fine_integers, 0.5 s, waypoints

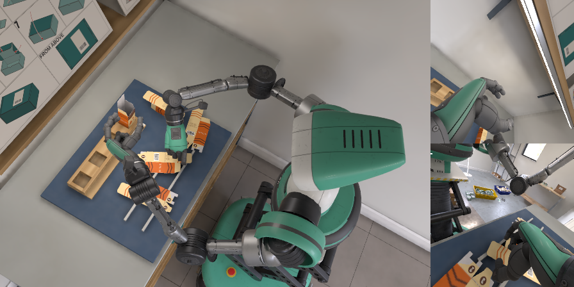R 462 0 911, -26 -1 -97, -43 90 10, 28, tips 16 17 108, 16 76 107, 6 44 74, -10 40 66, -21 39 59. L 607 141 1255, 22 -98 -1, -93 -21 30, 56, tips 15 -11 124, 24 -82 125, 6 -82 125, -10 -41 66, -22 -39 59. Base. Camera 294 659 2336, 6 -47 -88, -90 -41 16
46242,33,91059,6519,-28083,-652,2803,1571,1693,10788,1613,7632,10726,592,4361,7372,-1012,4006,6553,-2137,3902,5908,60739,14054,125457,14791,-8510,11349,5576,1521,-1132,12440,2388,-8208,12531,611,-8207,12536,-1003,-4073,6612,-2176,-3874,5926,0,0,0

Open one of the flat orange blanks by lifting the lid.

45789,127,88370,6340,-28160,-583,2800,1573,1705,10670,1617,7714,10714,618,4364,7468,-971,4018,6570,-2133,3902,6014,60758,14080,125446,14790,-8507,11353,5602,1529,-1081,12440,2382,-8177,12532,581,-8201,12532,-1006,-4081,6627,-2153,-3866,5918,3,2,2
